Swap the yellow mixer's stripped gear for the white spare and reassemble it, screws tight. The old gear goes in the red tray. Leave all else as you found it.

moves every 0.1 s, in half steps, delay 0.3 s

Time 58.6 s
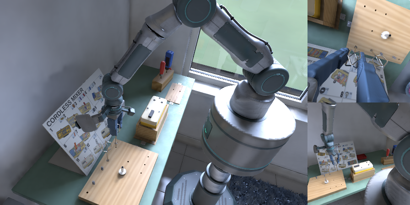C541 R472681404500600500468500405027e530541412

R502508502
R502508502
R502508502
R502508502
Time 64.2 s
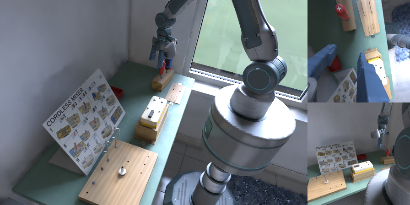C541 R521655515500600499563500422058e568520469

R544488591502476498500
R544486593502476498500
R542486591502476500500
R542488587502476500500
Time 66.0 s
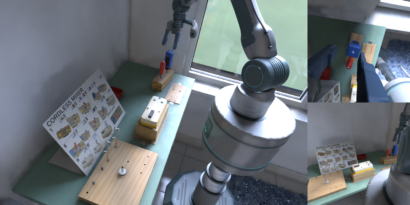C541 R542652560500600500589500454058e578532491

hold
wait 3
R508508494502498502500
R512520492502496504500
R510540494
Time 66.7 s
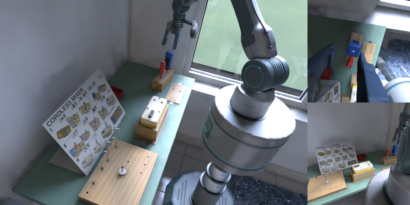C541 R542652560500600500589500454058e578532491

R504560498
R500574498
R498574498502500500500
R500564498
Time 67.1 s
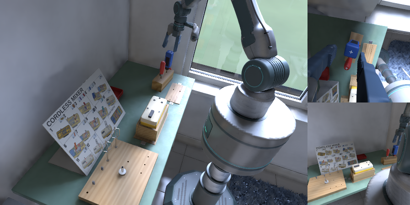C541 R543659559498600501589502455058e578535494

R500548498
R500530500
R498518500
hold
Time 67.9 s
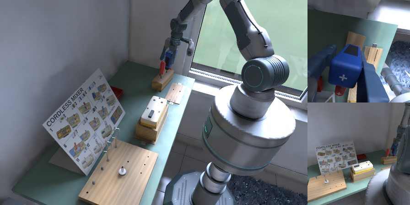C541 R542678560498600501589502455058e574545500

hold
R502496498
hold
R502496498500500500460
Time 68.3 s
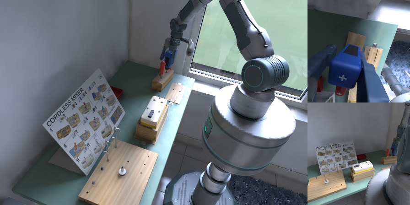C541 R542678560499600501589502455058e574545500

R502496498500500500490
R502496498500500500490
R502496498500500500490
hold
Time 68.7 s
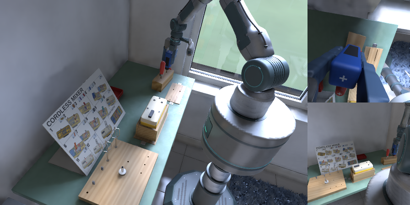C541 R542678560499600501589502455041e574545500

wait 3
R502478496
R502456496
R500424498
R502402498
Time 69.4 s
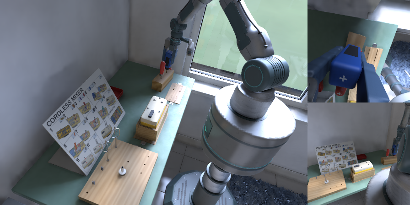C541 R542678560499600501589502455041e574545499

R502392494502502500500
R500394486500506500500
R495398470500514500500
R493404454500522500500
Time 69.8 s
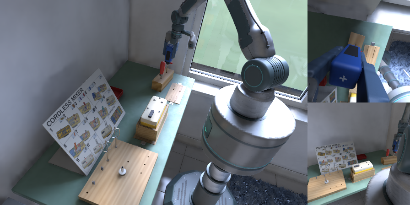C541 R542661560499600501589502455041e578534492

R491408444500528500500
R493412446500528502500
R495426454500522502500
R495442460498518500500
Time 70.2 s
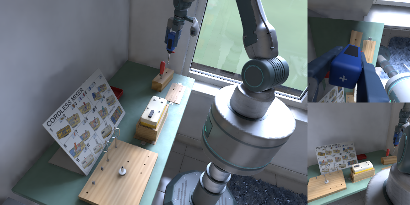C541 R541641553499600502583502444041e581521480

R493466460498520500500
R493486452500526500500
R493502436500532500500
R490514422500538500500
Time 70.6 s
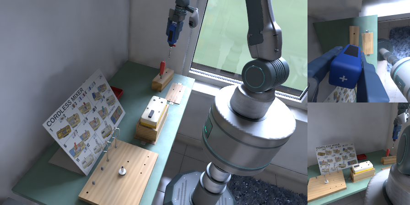C541 R539627543499600502572502431041e584514471

R488528412500542502500
R488538406500546502500
R488542404498548500500
R488540404498548500500
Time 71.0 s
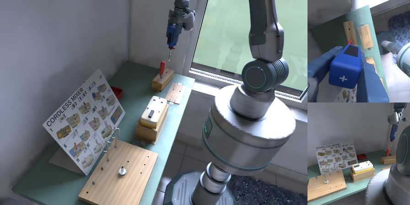C541 R537629529500600502552502414041e584510463

R488540406500548502500
R488542406500548502500
R488540404500548502500
R486540408498546500500
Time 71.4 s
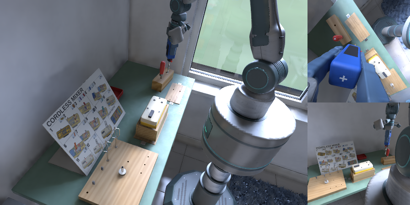C541 R534639509501600502518502402041e581509456

R488534420498540500500
R493528436500534502500
R497518456500522502500
R499512476500510500500
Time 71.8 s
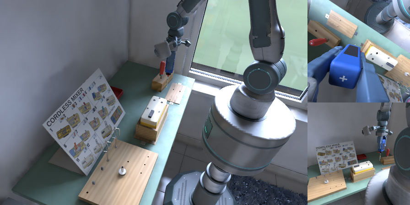C541 R530649489501600502483502401041e575509452

R500504490500504500500
hold
hold
hold
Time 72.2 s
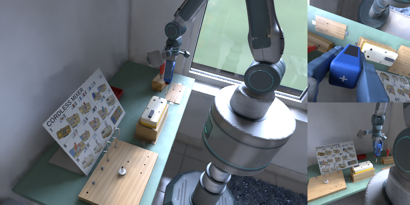C541 R529654481501600501469502405041e573510451

hold
hold
hold
hold
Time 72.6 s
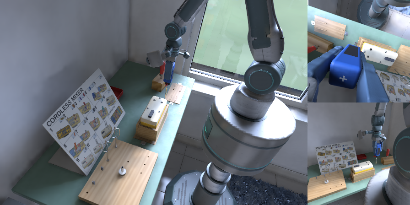C541 R529654481501600501469501405041e573510451

R502514498
R502536498
R502560496
R502572496500500502500
R502568496
R502552494500500502500
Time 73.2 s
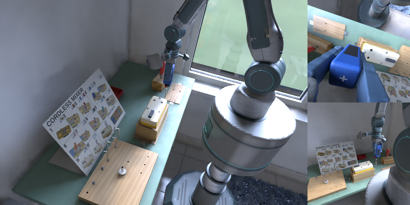C541 R529660481501600501469501405041e567514454

R500528486
R497510478
R495500478
R496498480
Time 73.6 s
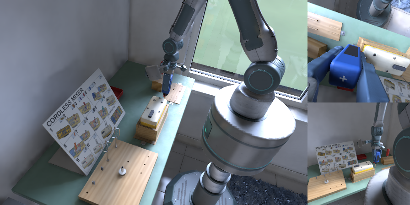C541 R529674480500600500469500405041e559521460

hold
hold
hold
hold
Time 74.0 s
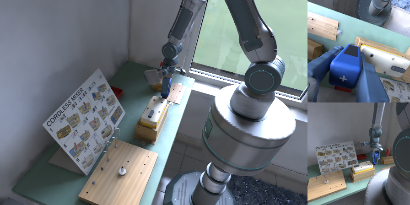C541 R528675476500600501469501405041e557522458

hold
R504488510
R508480520
R508462518
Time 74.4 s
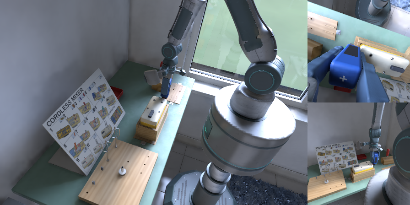C541 R528675476500600501469500405041e557522458

R504440508
R504418500
R502406496
R498402488
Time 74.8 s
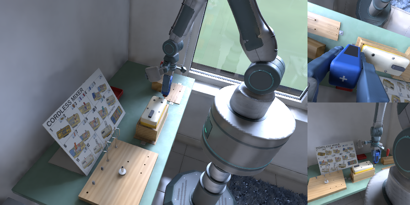C541 R529670480499600500469500405041e563517457

R495408476
R491426458
R487446438
R482470422
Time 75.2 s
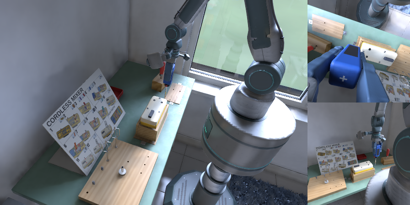C541 R529650478499600501469501405041e577507446

R480488412
R480496408
R480498408
R484498420
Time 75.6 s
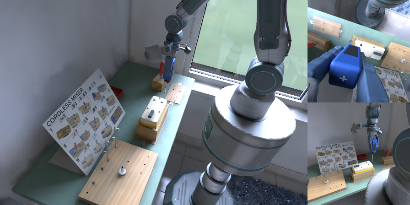C541 R525641464500600501469501405041e581503437

R487500436
R491506460
R496510480
R500506494
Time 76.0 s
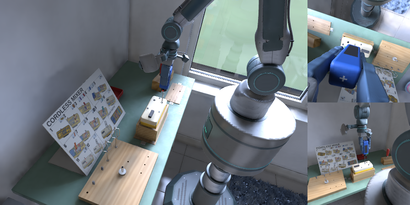C541 R521641446500600501469501405041e580503431

hold
hold
hold
hold
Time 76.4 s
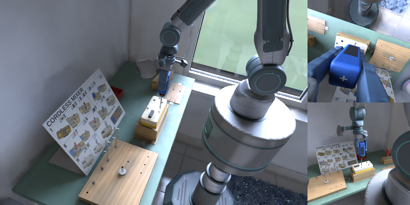C541 R520643442500600501469500405041e579504430

hold
R502498500
R502498502
hold
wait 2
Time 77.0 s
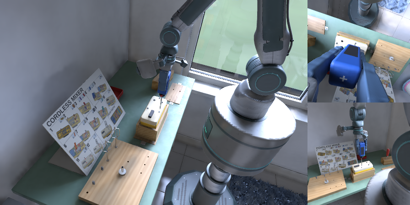C541 R520643442500600500469500405041e578504430

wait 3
R502506498
R502516496
R502518496
R502514498
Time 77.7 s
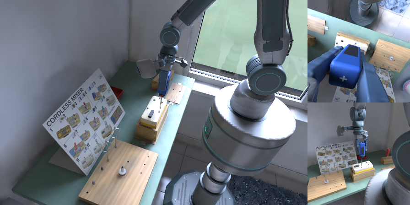C541 R520644442500600500469500405041e578504430

R504510498
R504510500
hold
R502510500
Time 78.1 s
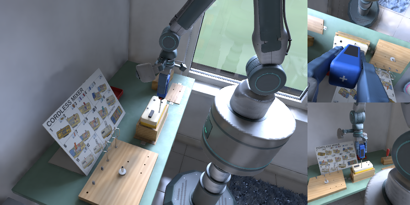C541 R520647442499600501469501405041e575505431

hold
hold
hold
hold
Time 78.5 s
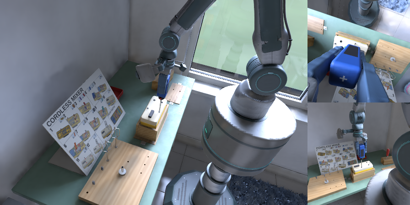C541 R520647442500600501469501405041e574505431

hold
hold
hold
hold
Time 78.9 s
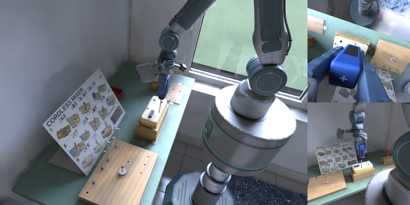C541 R520647442500600501469501405041e574505431

hold
hold
R504512500
hold
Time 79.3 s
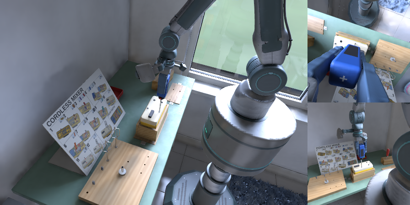C541 R520647442500600501469501405041e574505431

hold
hold
R504512500
hold
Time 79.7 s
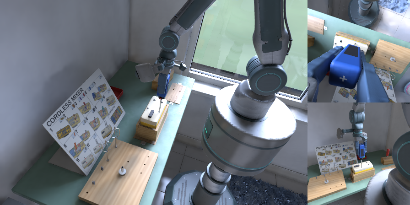C541 R520647442500600501469501405041e574505431

hold
hold
hold
R506512500
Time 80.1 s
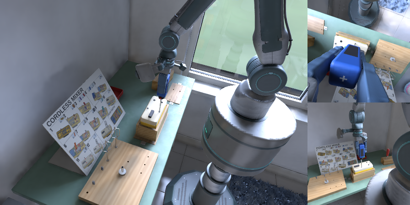C541 R520646442500600501469501405041e575505431

hold
hold
R504512500
hold
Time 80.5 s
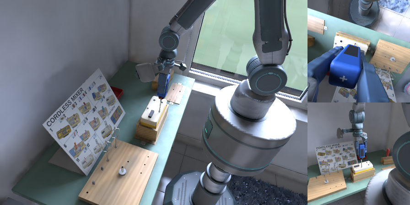C541 R520646442500600501469501405041e575505430

hold
R504510500
hold
hold
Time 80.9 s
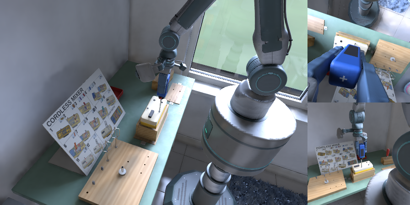C541 R520646442500600501469501405041e575505431

hold
hold
hold
hold
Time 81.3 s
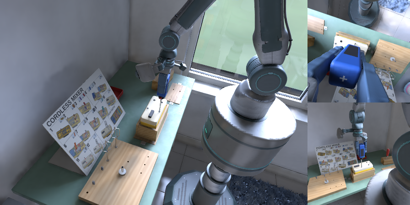C541 R520646442500600501469501405041e575505431

hold
R504494500
R502480500
R488474506
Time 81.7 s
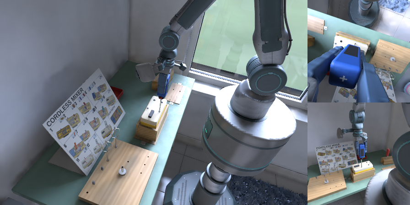C541 R520646442500600501469501405041e575505431

R470476511
R450486517
R440494519
R450504517
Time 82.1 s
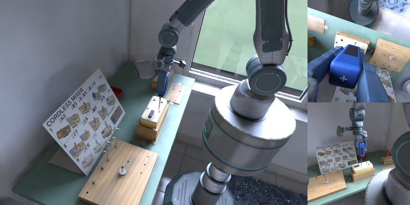C541 R517643443500600500469500405041e576505431

R468512511
R488516506
R498518502
R504516500
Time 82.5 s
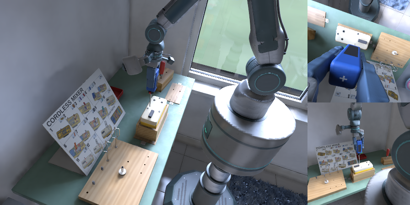C541 R506644447500600500469500405041e568508433

R504514498
hold
R502510500
hold
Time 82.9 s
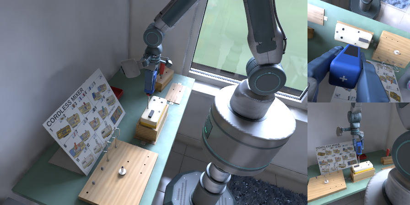C541 R505647447499600501469501405041e566510433

hold
hold
hold
hold
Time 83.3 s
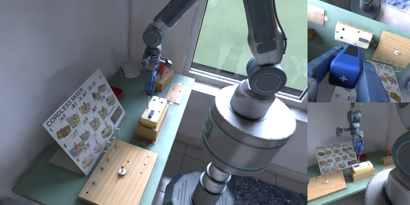C541 R505647447500600501469501405041e565510433

hold
hold
hold
hold
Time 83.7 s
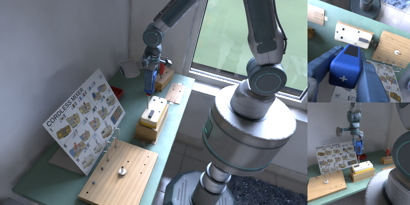C541 R505647447500600501469501405041e565510433

hold
hold
hold
hold
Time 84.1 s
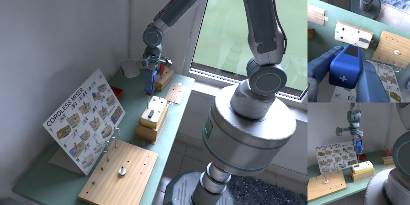C541 R505647447500600501469501405041e565510433

hold
hold
R504514500
hold
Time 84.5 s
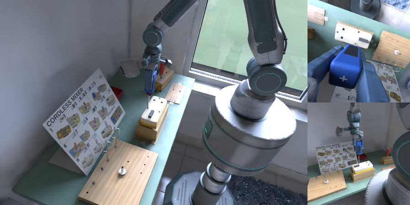C541 R505646447500600501469501405041e565510433

R506514500
R506514500
hold
hold
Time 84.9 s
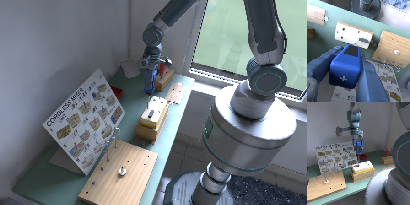C541 R505646447500600501469501405041e566510433

R504512500
hold
hold
hold
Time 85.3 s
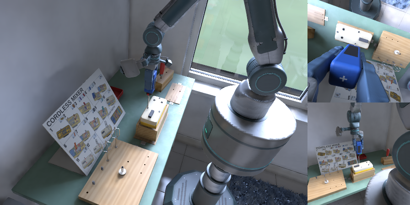C541 R505646447500600501469501405041e566510433

hold
hold
hold
hold
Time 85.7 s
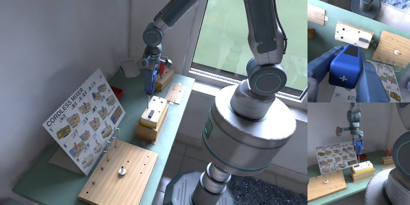C541 R505646447500600501469501405041e566510433

hold
R504496500
R506480502
R514472514
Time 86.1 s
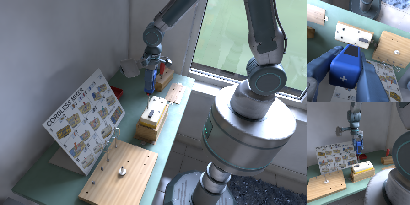C541 R505646447500600501469501405041e566510433

R527476527
R541486549
R550492567
R552496571
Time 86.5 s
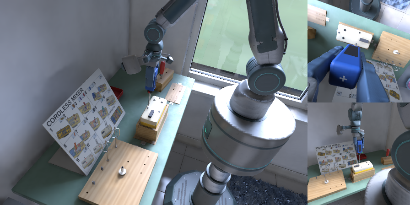C541 R507643450499600500469500405041e570508434

R548498565
R537504547
R523510529
R512516514
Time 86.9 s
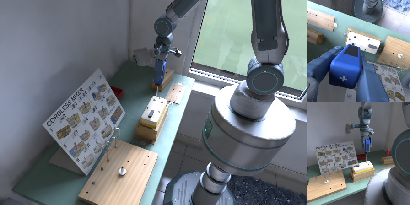C541 R518643465499600500469500405041e576506440

R504520502
R502518498
R502512498
R504512498
